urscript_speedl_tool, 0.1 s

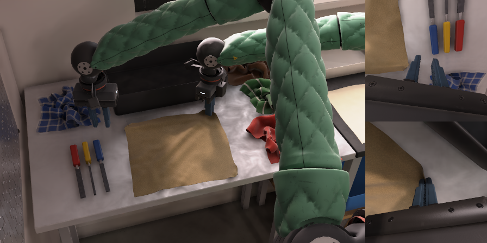R 83 918 1103, 0 100 0, 47 0 88, 2. L -226 852 973, 4 100 -1, -100 4 8, 24. Camera 943, 0 66 75, 100 0 0

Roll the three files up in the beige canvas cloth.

speedl(in_tool([-0.001, 0.001, 0.000, 0.00, 0.00, 0.00]), a=5) # right
rq_move(254) # right
speedl(in_tool([0.102, 0.067, 0.023, -0.09, 0.00, -0.60]), a=5) # left
rq_move(200) # left
